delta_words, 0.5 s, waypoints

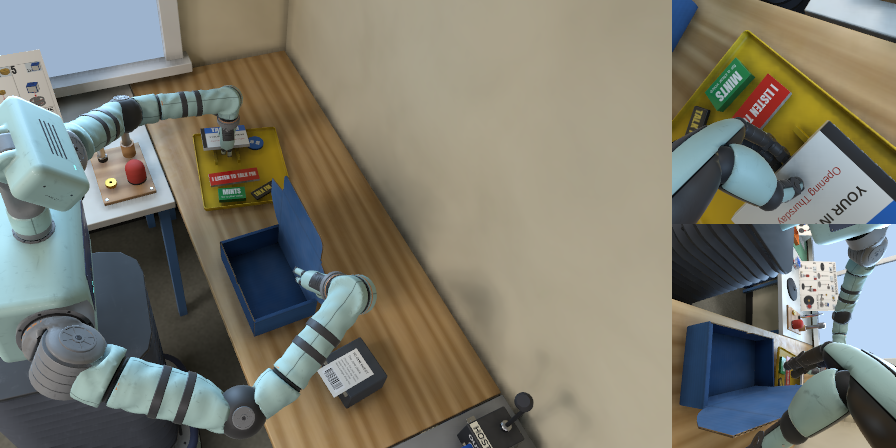R 95 1101 648, 22 88 41, -88 0 48, 81, tips 13 -10 103, 18 89 104, 3 90 105. L -188 1323 1267, -15 82 55, -20 -57 79, 10, tips 13 -30 103, 17 -53 105, 3 -53 105. Base. Camera 1376, 10 80 60, 99 -12 0

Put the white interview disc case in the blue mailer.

R right 0t500500500i500500500m500500500 L up 63 tipaway 0 close 10t501485495i500511497m500505498 B500500500
